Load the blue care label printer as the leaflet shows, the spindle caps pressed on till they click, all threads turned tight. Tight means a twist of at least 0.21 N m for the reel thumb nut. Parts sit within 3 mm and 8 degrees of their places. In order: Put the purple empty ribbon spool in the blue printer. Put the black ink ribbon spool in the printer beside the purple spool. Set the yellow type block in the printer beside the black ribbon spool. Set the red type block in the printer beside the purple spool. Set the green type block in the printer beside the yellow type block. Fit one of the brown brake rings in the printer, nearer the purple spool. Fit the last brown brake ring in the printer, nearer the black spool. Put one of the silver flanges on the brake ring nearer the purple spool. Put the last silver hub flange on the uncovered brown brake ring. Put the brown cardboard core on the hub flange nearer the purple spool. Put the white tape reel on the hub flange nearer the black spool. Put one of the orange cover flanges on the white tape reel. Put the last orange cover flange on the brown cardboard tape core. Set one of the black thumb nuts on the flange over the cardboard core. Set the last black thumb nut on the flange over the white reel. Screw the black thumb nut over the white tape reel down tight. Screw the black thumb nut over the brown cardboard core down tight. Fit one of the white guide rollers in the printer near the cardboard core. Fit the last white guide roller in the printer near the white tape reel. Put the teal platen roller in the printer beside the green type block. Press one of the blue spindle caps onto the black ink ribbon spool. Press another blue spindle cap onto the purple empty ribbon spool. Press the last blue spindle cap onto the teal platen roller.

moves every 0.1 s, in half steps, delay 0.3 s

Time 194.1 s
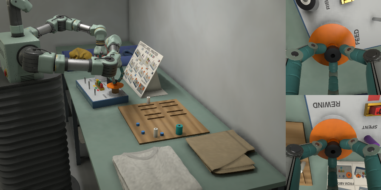C523 R462680725500600500512500599030t500478647i519511646m478510646e459634656 L433680788498600492426493433029t500522646i521489646m481489646e365609805

R499496498500346500500t500498500 L499498496507342504500t500502500
R499498498500344500500i501501500m501500500 L499500498505340505500i500500501m499499500
R499498498500344500500m500501500 L499500498504340507500t500501500
R498498499500344500500i501501501e501472504 L498500499502340507500e514512493
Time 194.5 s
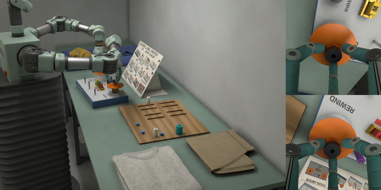C523 R462680726500600500462500593036t500474647i522513646m476512646e460630656 L433681788502600494468495405036t500525646i523487646m478487646e363610806

R498498499500344500500 L499498498502340507500m499500500e514522493
R498496499500344500500 L499498498501340504500i501500500
R499498498500342500500m500501500 L499498498501340502500
R499496498500342500500 L499498498500340500500
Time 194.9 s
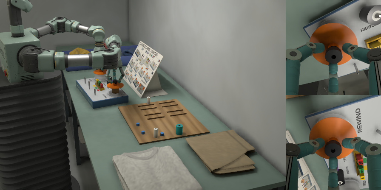C523 R462680726500600500403500525038t500473647i523513646m476513646e460624655 L433681788501600499559498419038t500527646i523486647m477486646e364612806

R499496498500342500500 L499496498500340500500
R499496498500344500500 L499496498500340500500
R497498497500344500500 L499498498499340502500
R499498498500344500500 L498498499499340502500
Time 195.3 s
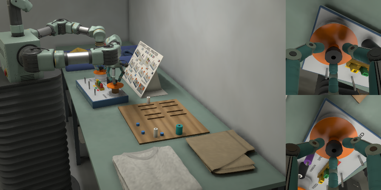C523 R462680726500600500411500454039t500473647i523514647m476513646e460619655 L433681788500600500598500480039t500527646i524486647m476486646e365615806

R499498498500344500500 L499498498500342500500
R499496498500344500500 L499498498500342500500
R499496498500344500500 L497498497500342500500
R499496498500342500500 L498498499499340502500
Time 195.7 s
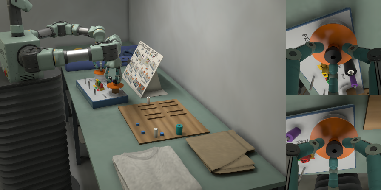C523 R462680726500600500485500401039t500473647i523514647m476514646e460614655 L433681788500600499572500569039t500527646i524486647m476486646e365619806

R499498498500342500500e497486505 L497496497499340502500
R499498498500342500500 L499496498499340502500e508540492
R499498498500344500500 L499498498500340500500
R499498498500344500500 L499498498500340500500
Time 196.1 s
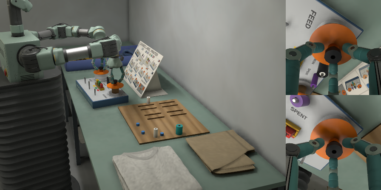C523 R462680726500600500563500422039t500473647i523514647m476514646e460610656 L433681788501600499497501600039t500527646i524486647m476486646e364623807

R498496499500344500500 L499498498500340500500
R498496499500350500500 L499496498499348502500
R499498498500388500500 L499496498500388500500
R499498498 L499498498500434500500
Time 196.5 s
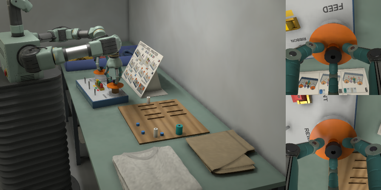C523 R462680726500600500600500495039t500473647i523514647m476514646e459607656 L433681788500600500422501563039t500527646i524486647m476486646e365629806

hold
hold
hold
hold
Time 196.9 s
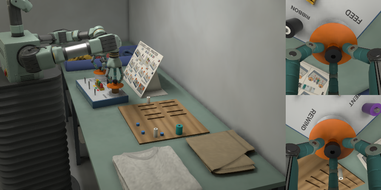C523 R462680726500600500584500555039t500473647i523514647m476514646e459605657 L433681788500600500400500504039t500527646i524486647m476486646e365633805

hold
hold
L498498499
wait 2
R497498495500502500500t500505500i495497500m504498500 L496496499500502500500t500495500i495502500m504502500
R498498493500504500500 L496496499500504500500
R498498493500506500500t500505500i495497500m504498500 L498496499500508500500t500495500i495502500m504502500
R499498496500510500500t500505500i495497500m504498500 L499498498500512500500t500495500i495503500m504502500
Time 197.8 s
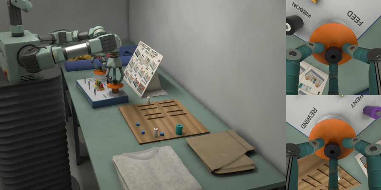C523 R462680726500600500580500560038t500473647i523514647m476514646e459605657 L433681788501600500400501498039t500527646i524486647m476486646e365634805

R499498496500520500500t500505500i499499500m501499500 L499498498500520500500t500500501i500501499m504502500
R499498498500534500500t500503498i495497497m504497498 L499498498500534500500t500501500m504502500
R499498498500570500500t500508496i487493494m510493495 L498498499500570500500t500495498i494504497m504502498
R499498498500606500500t500513493i481490489m516489491 L499498498500608500500t500490496i487508495m510505495
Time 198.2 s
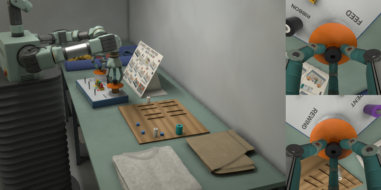C523 R462680725500600500582500558029t500478647i519511647m480512647e459605657 L433681788500600500400500501030t500522647i520488647m480489646e365633805

R499496498500636500500t500514494i481490490m516489491 L499496498502638501500
R499496498500650500500e504528499 L499496498501654498500t500491496i487509494m511506494
R499496498500654500500 L499496498501658498500t500490496i487510494m512506494
R499496496501656498500 L498496499501660498500t500489495i485511492m514506493
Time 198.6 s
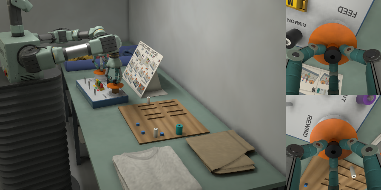C523 R462680726500600500595500532026t500480646i518510647m481512646e459606656 L433681788500600499405500530027t500521647i519488646m482490646e365631806

R497496495501656498500 L496496499501660498500t500488494i484513491m516507492
R497496495500656500500 L496496499501660498500t500486494i482513490m518508491
R497496497500656500500 L496496499501660498500t500487494i483514490
R497496497500656500500 L496496499502660499500
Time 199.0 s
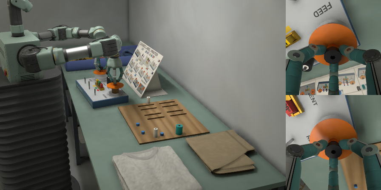C523 R462680726500600500584500445026t500480646i518510646m482511646e460609656 L433681788500600499467501594026t500520646i518487646m482491646e365626806

R497496497500656500500 L496496499502660499500
R497496497500656500500 L496496499502660499500
R497496497500656500500 L498496499500660500500
R497496497500656500500i481492490 L498496501500660500500
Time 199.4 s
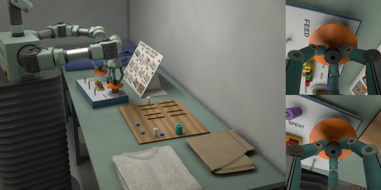C523 R462681725500600500516500401026t500479646i518509646m482511646e460612655 L433681788500600500549500587026t500520646i517487646m481491646e364621807

R497496497500656500500e501536504 L498496501500660500500m519507490
R495496497500656500500 L498496501501662498500
R494496498500656500500 L498496501501662498500m519506491
R496496499500656500500 L498496501501662498500
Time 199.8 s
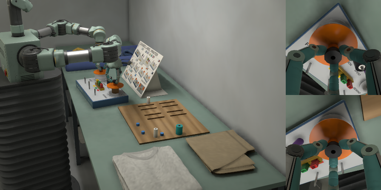C523 R462681725500600500438500421026t500479646i518510646m481511646e460616655 L433681788500600499598500520026t500520646i517488646m481491646e365616806

R496496499500656500500 L498496501501660498500e508488494
R496496499500656500500 L498496501501660498500
R496496499500656500500 L498496501501660498500
R496496499500656500500 L498496501501660498500
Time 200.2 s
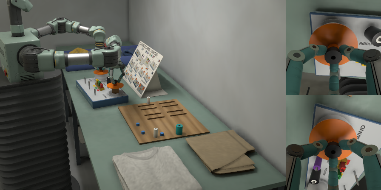C523 R462681725500600500402500482026t500479646i517510646m481510646e461621654 L433682788500600499585500448026t500520646i517488646m481491646e365612806

R496496499500656500500t500514493i483491491m517492492 L500496500501660498500
R498496499500656500500 L500496500501660498500
R498496499500656500500e493542512 L500496500501662498500
R498496499500648500500 L498496499501654498500
